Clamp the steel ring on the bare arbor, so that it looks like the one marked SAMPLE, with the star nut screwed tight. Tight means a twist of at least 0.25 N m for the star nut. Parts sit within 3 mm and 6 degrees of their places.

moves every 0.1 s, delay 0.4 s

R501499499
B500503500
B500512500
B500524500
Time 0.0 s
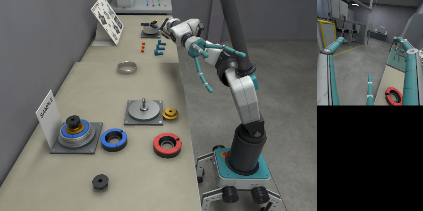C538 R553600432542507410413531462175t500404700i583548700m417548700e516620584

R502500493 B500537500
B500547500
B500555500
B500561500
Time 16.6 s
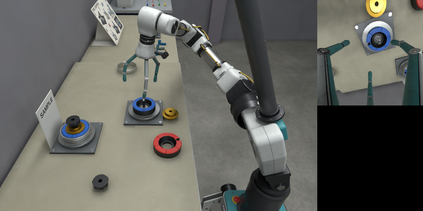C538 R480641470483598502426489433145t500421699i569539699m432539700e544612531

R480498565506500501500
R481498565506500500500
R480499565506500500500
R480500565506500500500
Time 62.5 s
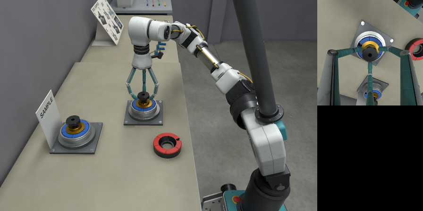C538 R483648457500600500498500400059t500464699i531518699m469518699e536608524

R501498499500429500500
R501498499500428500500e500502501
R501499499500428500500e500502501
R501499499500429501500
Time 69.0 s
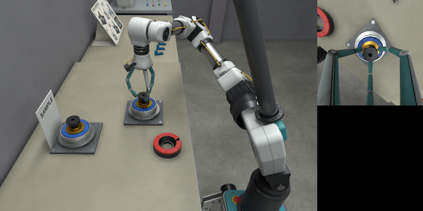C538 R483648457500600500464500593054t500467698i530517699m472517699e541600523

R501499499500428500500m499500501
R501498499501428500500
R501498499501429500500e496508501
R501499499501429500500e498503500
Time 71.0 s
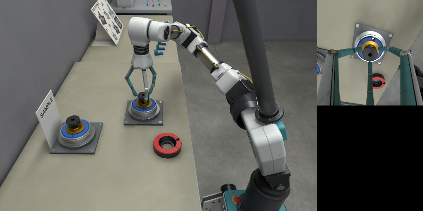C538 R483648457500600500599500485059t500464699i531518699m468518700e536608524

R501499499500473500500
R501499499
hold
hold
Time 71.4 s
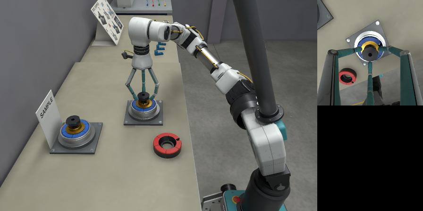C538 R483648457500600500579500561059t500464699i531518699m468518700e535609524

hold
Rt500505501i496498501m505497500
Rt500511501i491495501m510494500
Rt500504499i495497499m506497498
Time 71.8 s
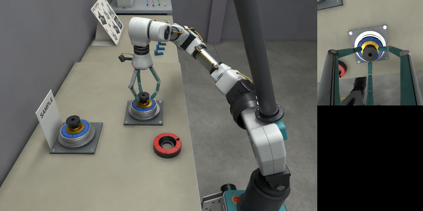C538 R483648457500600500563500578059t500464699i531518699m468518700e534611524

R501499499500504500500t500513496i483490495m518490495
R501499499500523500500t500523492i471483489m529483489e504496501
R501498499500544500500t500530490i463479485m537478485
R501498499500561500500i463478484m536477484
R501498499500568501500e508490501
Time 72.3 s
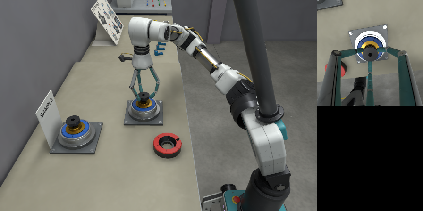C538 R483648457500600500563500578048t500470700i526515700m474515700e534611524

R501498499500571501500m536476484
R501498499500572501500e510486500
R501498499500572500500
R501498499500572500500
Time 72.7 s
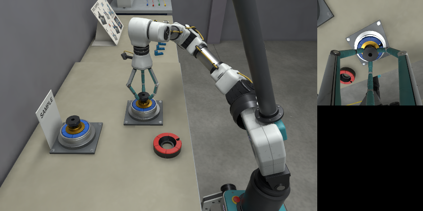C538 R483648456500600500588500548044t500472698i525515699m476515699e535609524

R502498499500571500500e508490500
R502498499500571500500
R502498499500572500500e509488499
R502498499500572500500
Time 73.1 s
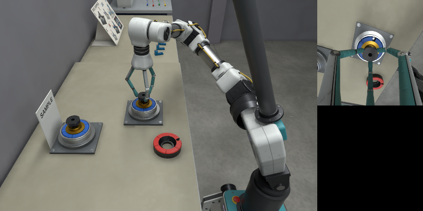C538 R483648456500600500595500470044t500472698i524515699m476515699e538604524

R502498499500572500500
R502498499500571500500e502498500
R502498499500571500500e499501500
R502498499500571500500
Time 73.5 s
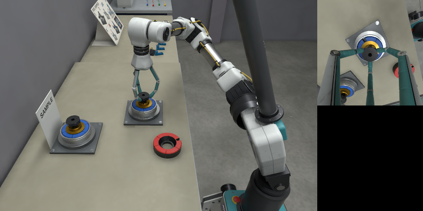C538 R483648456500600500543500410044t500472698i524515699m476515699e541600523

R502498499500572500500e499501500
R502498498500572500500i465476485m536475484e499504502
R502498498500572500500
R502498498500572500500e497503500
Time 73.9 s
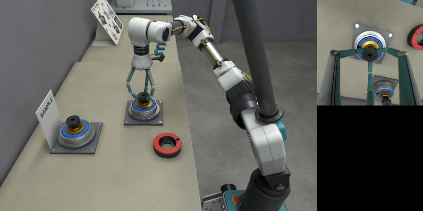C538 R483648457500600500464500407044t500472698i524515699m476515699e542598523

R502498498500571500500
R502498498500571500500e498504501
R502498498500571500500
R502498498500572500500e499501500
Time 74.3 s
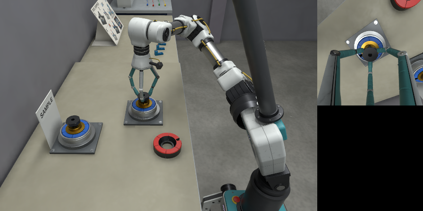C538 R483648457500600500407500463044t500472698i524515699m476515699e543598523

R502498498500572500500e498505502
R502498498500572500500
R501498498499572500500
R501498498500568500500e506492499
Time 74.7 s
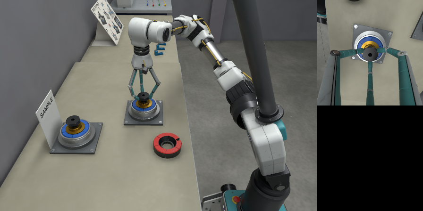C538 R483649457500600500409500542044t500472698i524515699m476515699e542598523

R501498498500549501500m535474484
R501498498500527501500
hold
hold
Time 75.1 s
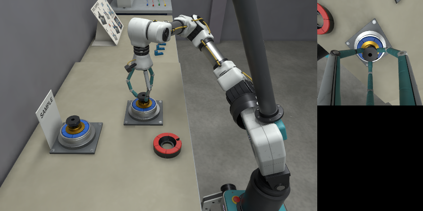C538 R483649457500600500469500595044t500472698i524515699m476515699e543597523

hold
hold
Rt500515496i482487494m518486494
Rt500501500i500500501m500500501
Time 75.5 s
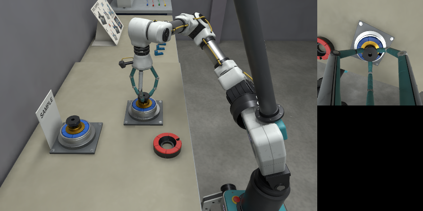C538 R483649457500600500511500599044t500472698i524515699m476515699e544595522

Rt500499500i501500500m499500500
R501498498500496500500t500499500i501500500m499500500
R501498499500477500500t500498500i501500499m499500499
R501498499500455500500t500497500i502500500m498500500
R501499499500439500500t500495501i504501500m496502500e492515504
R501499499500432500500i505501500
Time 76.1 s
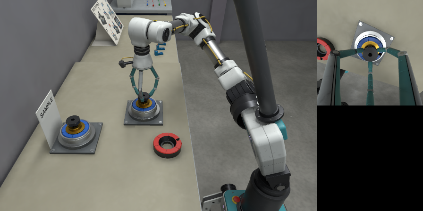C538 R483648457500600500512500599048t500471699i526516700m474516700e544595522

R501499499501430500500t500497500i503501500
R501498499501429500500e491515503
R501499499500428500500t500499500m499500500
R501498499500428500500
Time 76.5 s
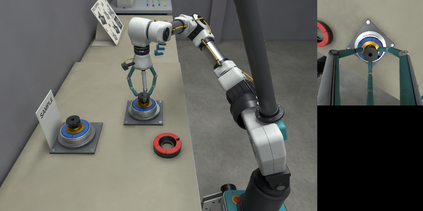C538 R483648456500600500473500596054t500467699i529517699m471517699e543598523

R501499499500428500500e491515502
R501499499501429500500
R501499499501429500500
R501499499500429500500e491515501
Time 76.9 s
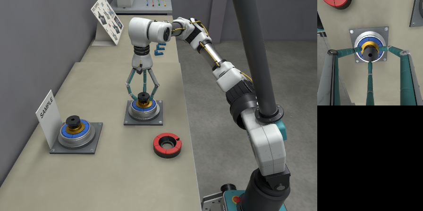C538 R483648457500600500417500556059t500464699i532518699m469518699e540602523

R501499499500429500500e494511501
R501498499500429500500e499504501
R502498499501429500500
R501498499501428500500e499502500
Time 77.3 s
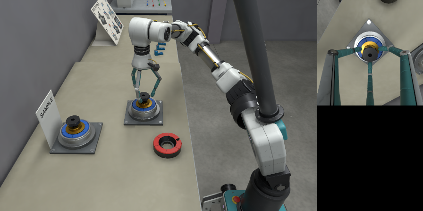C538 R483648456499600500405499468060t500464699i532518699m469518699e537606524

R501499499501428500500e500502501
R501499499500429500500e499501500
R501499499500429500500e502499501
R501499499500429500500
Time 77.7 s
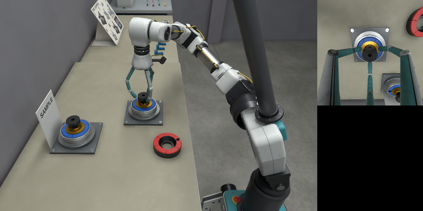C538 R483648457500600500458500409060t500464699i532518699m469518699e536609524

R501498499500428500500e501501501
R502498499500428500500e500502501
R501499499501429500500e500502501
R501499499501429501500e500502501
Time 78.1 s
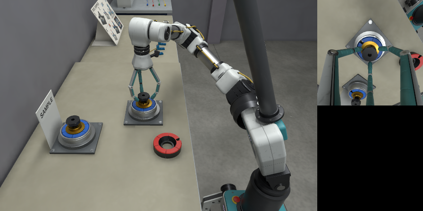C538 R483648457500600500538500407060t500464699i532518699m469518699e536608524

R501499499500429501500e498505501
R501499499500428500500
R501499499500428500500e494511501
R501498499500432500500
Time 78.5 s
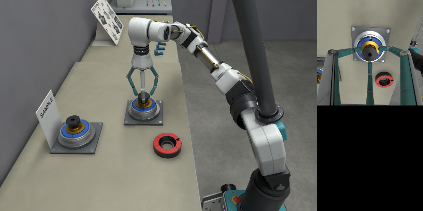C538 R483648457500600500589499455060t500464699i532518699m469518699e536608524

R501498499500452500500
R501499499500473500500
hold
hold
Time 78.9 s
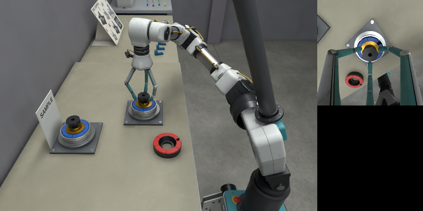C538 R483649457500600500590500543060t500464699i532518699m469518699e535610524

hold
hold
Rt500505500i495498500m505498500
Rt500511500i490495500m509495500
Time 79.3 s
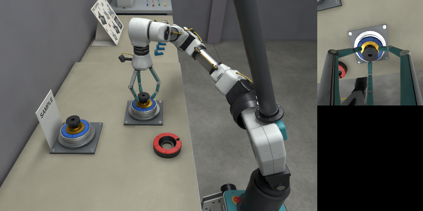C538 R483649457500600500564500577060t500464699i532518699m469518699e533612524

Rt500502500i497498500m503498500
R501498499500504500500t500510497i486491496m514492496
R501498499500523500500t500521493i472483490m526485490
R501498498500545500500t500529490i462478484m535479485
R501498499500562500500i463479485e508489501
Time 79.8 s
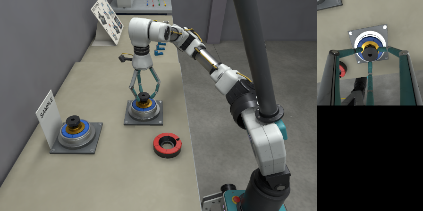C538 R483648457500600500563500577050t500469699i528516699m473516699e533612524

R501498499500570500500m533478486
R501498499500572500500t500526492
R501498499500573500500e509487500
R501498499500573500500
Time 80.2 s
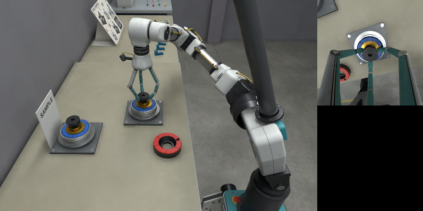C538 R483649457500600500573500568044t500472698i526515699m477515698e534612524

R502498499501573501500
R502498499500572501500e508488499
R502498499500572500500
R502498499500572500500
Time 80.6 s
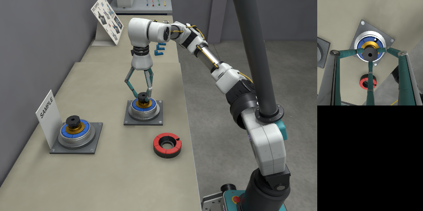C538 R483649457500600500599500487044t500472698i525515699m477515698e536607524

R501498499500573500500e508489499
R501498499500573500500i465478485m533477485
R502498499500573500500e504494499
R502498499500572500500
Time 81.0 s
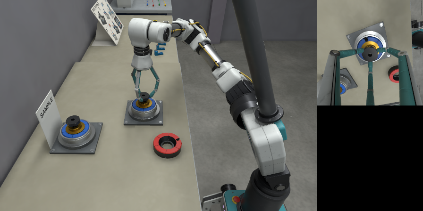C538 R483649457500600500558500418044t500472698i525515699m477515698e540603524

R502498499500572500500e500500500
R502498499500573500500e499501500
R502498499500573500500
R502498499500573500500e498504501
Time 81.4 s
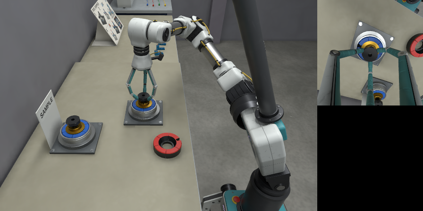C538 R483649457500600500479500402044t500472698i524516699m476515698e542599523

R502498498500572500500
R502498498500572500500e497505501
R502498498500571500500m531475486
R502498498500562500500i462481485m529473486
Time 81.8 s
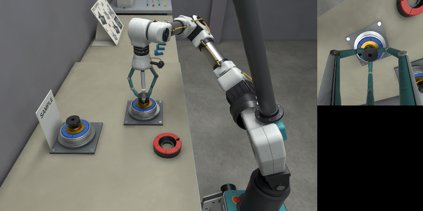C538 R483649457500600500414500450044t500472698i525516699m477515698e543598523

R501498497500549500500i460484484m526470486e499501500
R501498497500532500500i457489485m523466487
Ri456493485m520462486
Ri455497485m517458486
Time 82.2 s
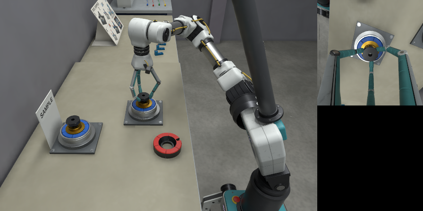C538 R483649457500600500404500528044t500472698i527512699m480518698e542598523

Ri455499486m516456486
Rt501527492i454500485m515454485
Rt501527492i454501486m515453485
Rt500513497i477497495m513479494
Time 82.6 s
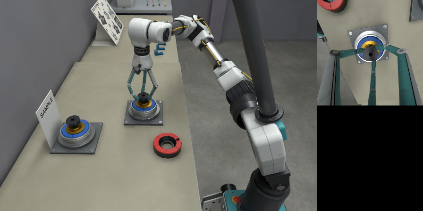C538 R483649457500600500424500565044t500472698i530506698m486523697e543598523

Rt500499500i500499500m501500500
Ri502498500m500501500
Rt500499500i502500500m499500500
R501495498t500499500i502501500m499500500
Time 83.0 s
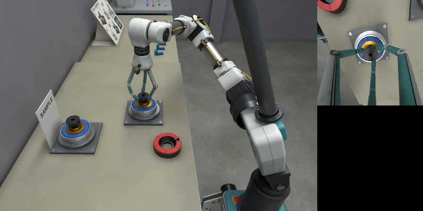C538 R483649457500600500425500566044t500472698i529508699m485523698e542598523

R501490499t500498500i502501500m498500500
R501479500500500502500t500491500i505507500m487501500
R501467503500499505500t500485501i509512501m477501501
R502458507501498510500t500482501i512514500m477502501
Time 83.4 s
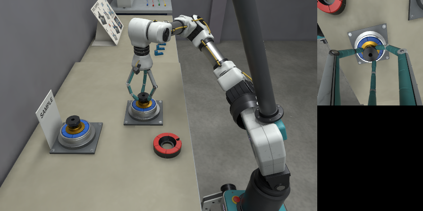C538 R483649457500600500426500567049t500470698i531508699m484526698e542598523

R502455512502497515500t500483501i513513500m481503501e512504510
R502457518504495519500t500485500i512510500m486504500e515509515
R500460526505493520500t500492500e514516518
R497464536507491517500i504503500e513519518
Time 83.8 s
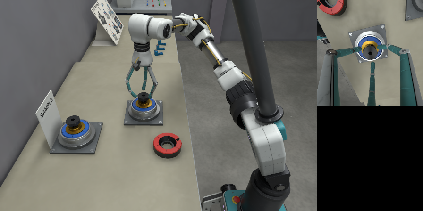C538 R483644457498600500426499567067t500459699i537515699m470526699e543596522

R494470546508489512500t500499500
R492479550509489506500
R492488549509489503500
R494494540508491501500
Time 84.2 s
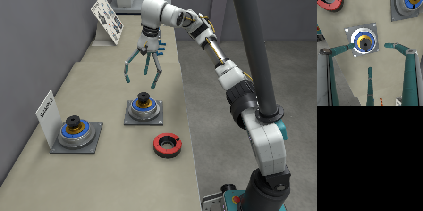C538 R482629463479598502425482563107t500439699i552529700m448530699e548597526

R496497528506494500500
R497498517504496500500
R499498507502498500500
hold
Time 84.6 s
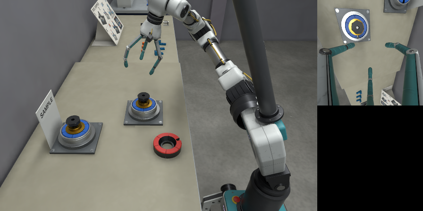C538 R479622477469595507421470553109t500439699i553530700m448531699e552603531

hold
hold
hold
hold
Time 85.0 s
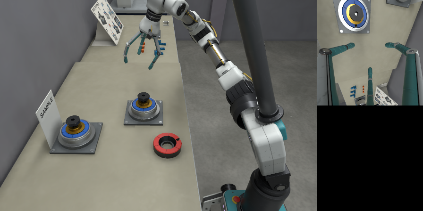C538 R477621487468594510417467545109t500439699i553530700m448531699e553605532

hold
hold
hold
hold
